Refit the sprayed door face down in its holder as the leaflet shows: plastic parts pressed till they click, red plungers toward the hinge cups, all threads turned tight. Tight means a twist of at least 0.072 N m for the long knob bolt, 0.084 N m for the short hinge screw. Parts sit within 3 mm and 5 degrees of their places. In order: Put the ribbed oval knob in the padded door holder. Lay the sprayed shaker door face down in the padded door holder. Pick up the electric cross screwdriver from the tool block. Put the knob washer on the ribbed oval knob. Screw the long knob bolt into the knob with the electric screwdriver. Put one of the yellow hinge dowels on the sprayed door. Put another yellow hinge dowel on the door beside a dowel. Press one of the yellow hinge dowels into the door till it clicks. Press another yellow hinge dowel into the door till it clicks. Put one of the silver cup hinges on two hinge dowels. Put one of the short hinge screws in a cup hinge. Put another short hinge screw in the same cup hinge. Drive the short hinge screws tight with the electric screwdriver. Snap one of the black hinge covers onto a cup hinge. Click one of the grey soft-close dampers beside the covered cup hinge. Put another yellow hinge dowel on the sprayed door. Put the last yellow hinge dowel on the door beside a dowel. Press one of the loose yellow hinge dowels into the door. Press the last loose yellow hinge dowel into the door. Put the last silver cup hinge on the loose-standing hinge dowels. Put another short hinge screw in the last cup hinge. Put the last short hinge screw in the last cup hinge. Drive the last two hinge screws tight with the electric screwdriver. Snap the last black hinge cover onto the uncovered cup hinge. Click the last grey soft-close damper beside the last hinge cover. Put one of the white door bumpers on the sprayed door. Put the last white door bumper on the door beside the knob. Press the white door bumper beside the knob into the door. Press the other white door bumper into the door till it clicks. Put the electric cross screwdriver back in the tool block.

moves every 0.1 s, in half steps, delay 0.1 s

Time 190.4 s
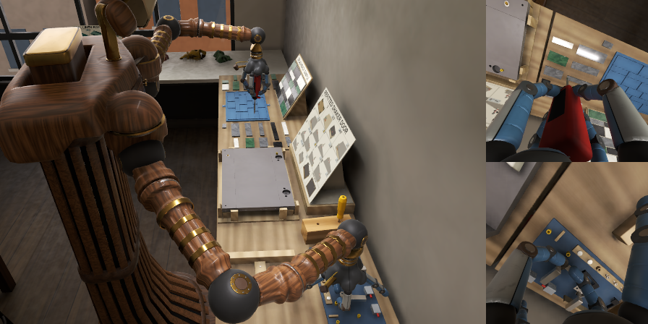C535 R576763434500600500499500600017t500482663i646500657m500518663r354500657e494673370 L515706701499600499407499538035t500529677i530497677m502474677r474498676e413620684

hold
R496514499
R494530502
R496530501
R497522499
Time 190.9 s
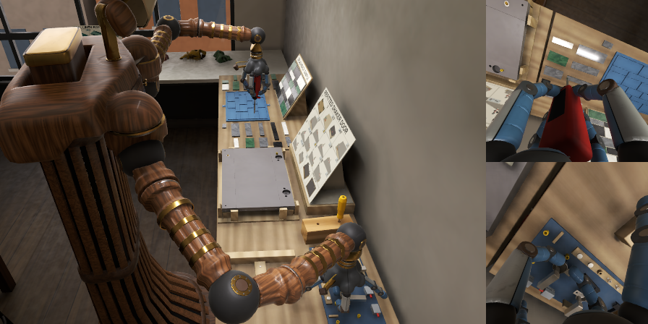C535 R575767434500600500499500600017t500482663i646500657m500518663r354500657e494675371 L515706701499600499407499538035t500529677i530497677m502474677r474498676e413620684

R497518499
R497516499
hold
hold
Rt500503500m500497500
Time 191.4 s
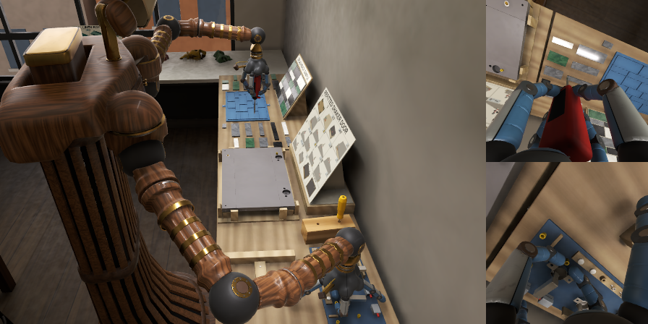C535 R575771434500600500499500600017t500482663i646500657m500518663r354500657e494678372 L515706701499600499407499538035t500529677i530497677m502474677r474498676e413620684

Rt500505500m500495500
Rt500505500m500495500
Rt500506500m500494500
Rt500505500m500494500
Rt500505500m500494500
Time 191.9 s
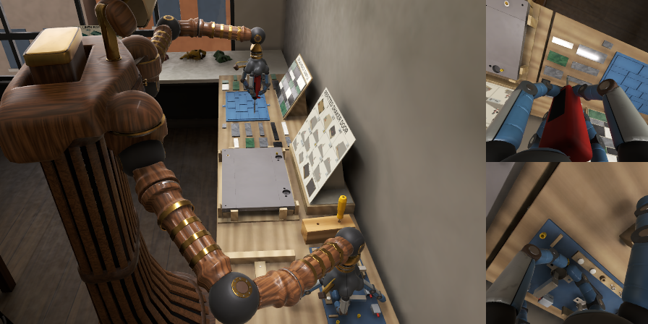C535 R575771434500600500499500600003t500489663i646500657m500512663r354500657e494678372 L515706701499600499407499538035t500529677i530497677m502474677r474498676e413620684

Rt500501499m500498499
Ri497500502m500498497r502500502
Ri496500504r504500504
Ri496500504r505500504
Ri496500503r504500504
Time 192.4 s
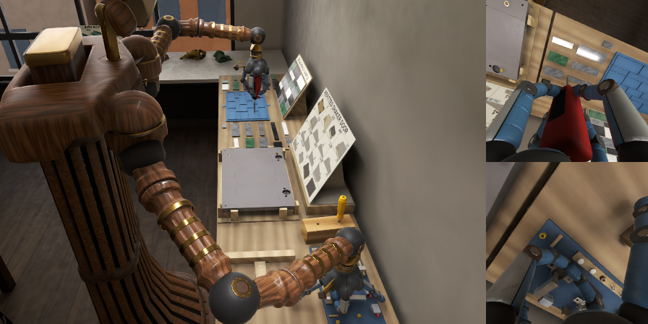C535 R575771434500600500499500600002t500489664i644500660m500511663r357500660e494678372 L515706701499600499407499538035t500529677i530497677m502474677r474498676e413620684

R497496499i499500501r503500502
R497482499
R497466499t500502498i499500501r499500499e508478497
R497458503500502500500i499500500m500498499 Lt499475485m502533479
R492460513500504500500 Lt499475485
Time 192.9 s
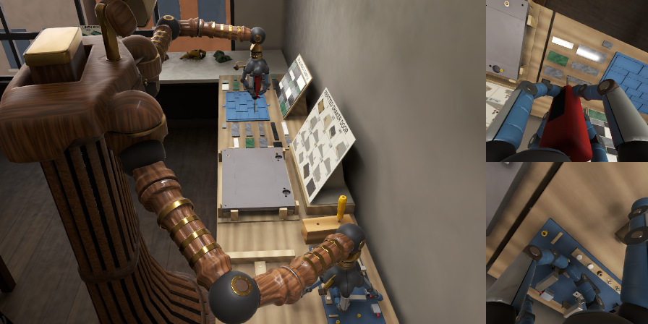C535 R575766435500600500499500600002t500489663i641500662m500511663r363500665e494676371 L515706701499600499407499538035t500529677i530497677m502474677r474498676e413620684

R483470538500506500500i499500500 Lt499475485
R478478559500510500500 Lt499475485
R470484578501514502500e530506525 Lt499475486
R466486590501516502500 Lt499475486
R464484595500518500500 Lt499475486
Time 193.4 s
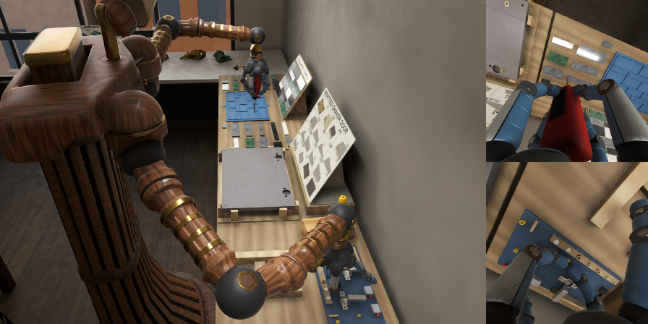C535 R570760450500600500509500600002t500490663i639500663m500511664r361500663e498674373 L515706701499600499407499538035t500529677i530497677m502474677r474498676e413620684

R462484598500518500500 Lt499475486
R462484598501516502500e542514547 Lt499475485
R464484597503516501500e542512549 Lt499475485i465500479
R466484597502518499500e545514556 Lt499475485
R467486599500518500500 Lt499475486
